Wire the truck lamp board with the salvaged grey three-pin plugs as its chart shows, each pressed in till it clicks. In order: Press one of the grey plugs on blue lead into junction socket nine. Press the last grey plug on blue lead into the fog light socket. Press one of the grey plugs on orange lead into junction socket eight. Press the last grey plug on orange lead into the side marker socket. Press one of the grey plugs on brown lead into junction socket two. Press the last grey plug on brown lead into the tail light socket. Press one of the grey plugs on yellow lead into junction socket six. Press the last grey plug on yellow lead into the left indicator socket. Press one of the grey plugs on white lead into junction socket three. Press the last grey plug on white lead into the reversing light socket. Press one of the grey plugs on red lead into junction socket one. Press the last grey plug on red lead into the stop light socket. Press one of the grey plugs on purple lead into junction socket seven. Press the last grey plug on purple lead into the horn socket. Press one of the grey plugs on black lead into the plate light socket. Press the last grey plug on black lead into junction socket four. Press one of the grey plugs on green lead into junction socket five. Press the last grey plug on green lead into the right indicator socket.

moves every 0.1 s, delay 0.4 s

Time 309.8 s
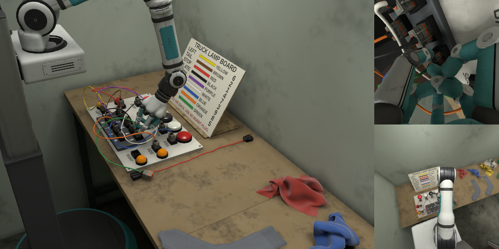C533 R455711566442580485552522418015t500479651i525490608m495494633r492517644l520506593e463563572

R498506498502500500500
R496506502492500495500
R496505502495500496500
R497505499502501500500m501500501
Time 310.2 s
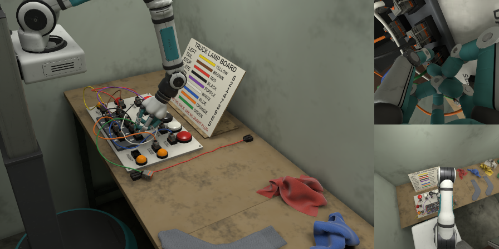C533 R455711567443580484552520417015t500480651i525490608m495494633r492517644l520506593e463563573

R498505498504501501500m502500502
Rm503501503
Rm504502504
Rm504503505
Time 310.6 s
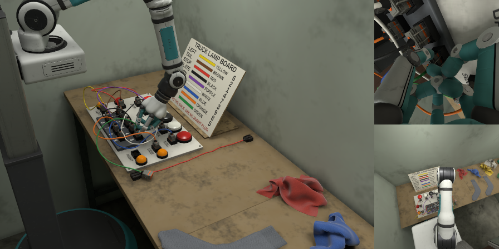C533 R455712567444581481553516417016t500480651i525490608m495494632r491517644l520506593e463563574

Rm501501501
R497502499t500513494r505487494
R497500499500500500500m501501500
R497498499
R498497499m500501501
Rr504486493
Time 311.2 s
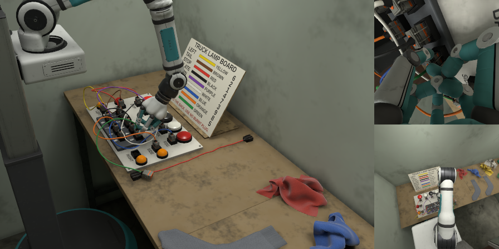C533 R455712567443581483552519417016t500479651i525490608m495493633r491517644l520506593e463563573

hold
hold
Rt500501500r500501500
Rt500501500
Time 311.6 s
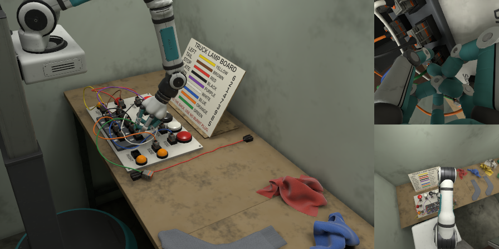C533 R455711567443581483552519417015t500479651i525490608m496495633r492518644l520506593e463563573

Rt500501500r499500500
Rt500501500r499500500
hold
hold
hold
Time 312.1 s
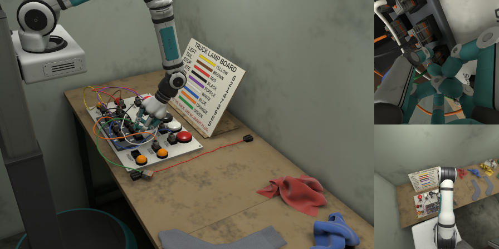C533 R455711566443581483552519417017t500478652i525490608m496495634r493520644l520506593e462562573

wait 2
R501489500500500499500
R504478501
R511467503r499500500
R518459505r498500500
R524454507r498501501
R517470505r498501501
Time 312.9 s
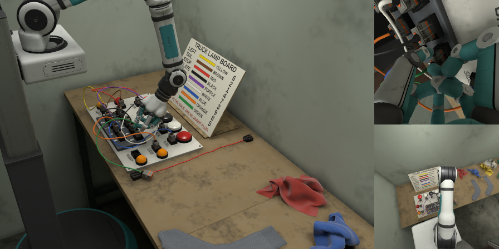C533 R456706567444581483552519417017t500479652i525490608m496495634r492520644l520506593e461558573

R506490502r498501501
hold
hold
Rr499500500
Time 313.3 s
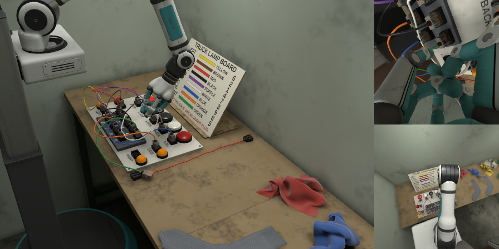C533 R464690569445582483553518417017t500479652i525490608m496495634r490520645l520506593e455549572

R503492501
R511481503r499499500
R519469505
R526460507500500501500r499499500
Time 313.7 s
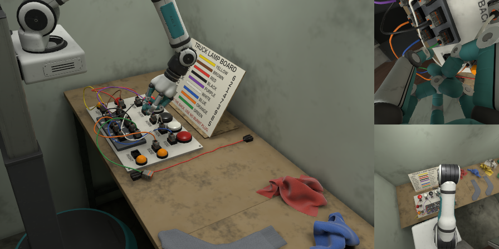C533 R465690569444581483552519417018t500479652i525490608m496495634r489520645l520506593e455548572

R534458506500500498500
R542463503501501491500
R543479496503501483500r499500500
R540501486505501473500
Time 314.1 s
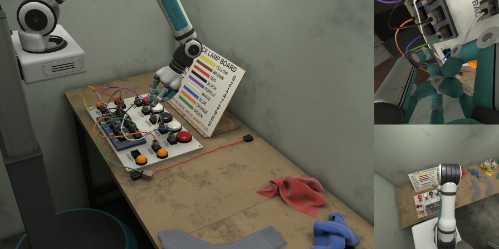C533 R471680571444581483552519417018t500479652i525490608m496495634r487520645l520506593e452544572

R529517474505503469500
R513524462505506470500
R499527453504507472500
R488527448503509475500
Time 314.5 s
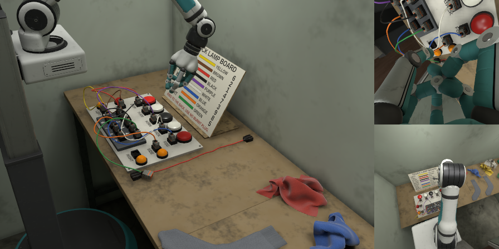C533 R492669570466593487555509417018t500479652i525490608m496495634r486519645l520506593e445535569

R480526448503511477500
R474524450502512479500
R469522451502513480500
R463519453501515480500
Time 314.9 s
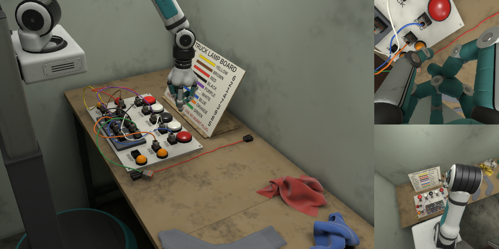C533 R496679554501600494547494412018t500479652i525490608m496495634r486519645l520506593e441531561

R459517453500516480500
R455519458500517480500
R454521466500517481500
R456526479499514487500
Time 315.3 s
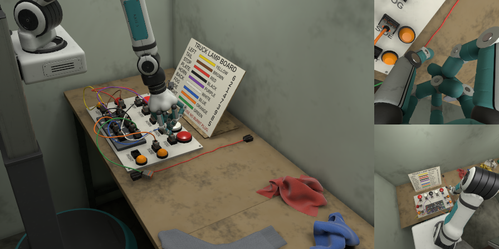C533 R486690533530595495527486405018t500479652i525490608m496495634r486519645l520506593e440532546

R461530493499509494500
R472528503499505498500
R483521506
R492511504
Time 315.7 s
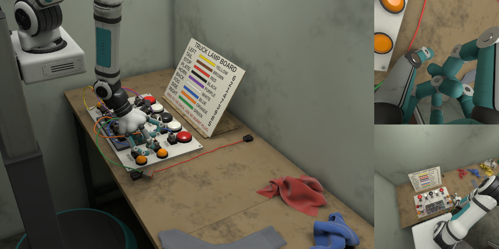C533 R468698516553583485498483401018t500479652i525490608m496495634r486519645l520506593e441542524

hold
R499500501
hold
Rt500499500
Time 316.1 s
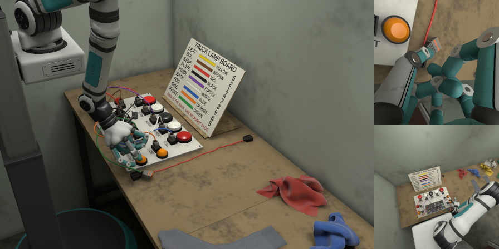C533 R457709516555582481491483402018t500479652i525490608m496495634r486519645l520506593e446560511

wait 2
Rt500499500
hold
Rt500499500
Rt500499500
Rt500499500
Rt500499500
Rt500499500
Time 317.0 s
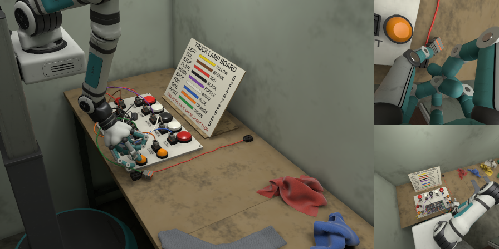C533 R457709516554582481491483402020t500477652i525490608m496495634r486519645l520506593e446560511

Rt500499500
Rt500499500
Rt500499500
Rt500499500
Rt500499500
Rt500499500
Rt500499500
Rt500499500
Rt500499500
Rt500499500
Rt500499500
R500500501t500499500
R502500500t500499500 B498502500
R505499499t500499500 B495504500
R507499499t500499500 B493505500
R509499499t500499500 B492506500
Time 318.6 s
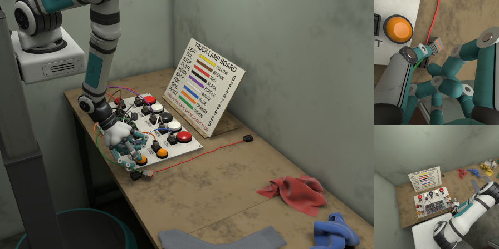C533 R457709516554582481491483402022t500473652i525490608m496495634r486519645l520506593e446560511

R511499499t500499500 B490507500
R512499499t500499500 B489508500
R513499498t500499500 B488508500
R514499498t500499500 B488509500
